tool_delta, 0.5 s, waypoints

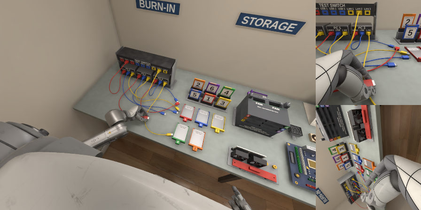R 275 547 10, -43 -32 85, 22 87 44, 9, tips 16 33 135, 16 68 135, 7 47 80, -11 44 71. L -73 732 415, 57 82 -6, -15 3 -99, 6, tips 16 -36 134, 16 -67 136, 7 -49 67, -12 -47 60. Base. Head 22 55. Camera 747, 0 82 57, 100 0 0

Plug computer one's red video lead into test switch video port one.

R500500500500500500499t500500499i500500500m500500500r500500500 L500500500500500500502t500501500i500499500m500500500r500501500 B500500500
